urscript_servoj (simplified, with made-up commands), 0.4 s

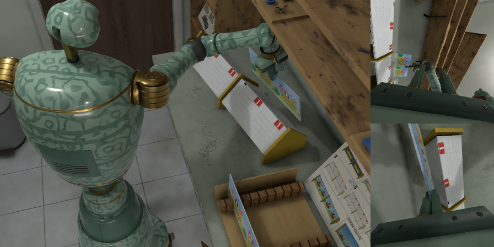R joints 80 13 67 100 58 140 -14, 310 -633 293, 14 -20 -97, -58 78 -24, 3. L joints 28 18 -73 75 -136 -73 -60, 381 -49 152, 29 -71 64, -23 60 77, 36. Torso joints 423. Base. Camera -908 -519 1357, 66 12 -74, 16 -99 -2
right: servoj([1.3989, 0.2301, 1.1673, 1.7498, 1.0038, 2.4393, -0.2411])
right: rq_move(248)
left: servoj([0.4832, 0.3189, -1.2742, 1.3140, -2.3784, -1.2751, -1.0495])
left: rq_move(172)
set_torso([0.423])
set_base([0.000, 0.000, 0.0000])

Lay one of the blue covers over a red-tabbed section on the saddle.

right: servoj([1.3269, 0.1806, 1.2036, 1.7705, 1.0309, 2.4457, -0.2097])
right: rq_move(214)
set_base([0.000, 0.000, 0.0001])
